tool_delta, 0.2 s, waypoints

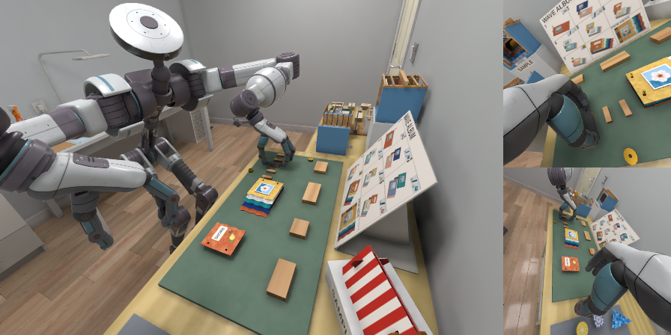R -227 283 282, -1 100 0, 84 1 55, 77, tips 21 9 153, 30 107 155, 6 107 154. L 60 463 786, 0 100 -1, -97 1 26, 69, tips 21 -13 153, 30 -101 155, 6 -105 154. Camera 506, -4 53 85, 100 7 0

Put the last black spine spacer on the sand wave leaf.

R500500500500500500501t500500500i500500500m500500500 L500500487500500500485t501489499i500507499m500504499
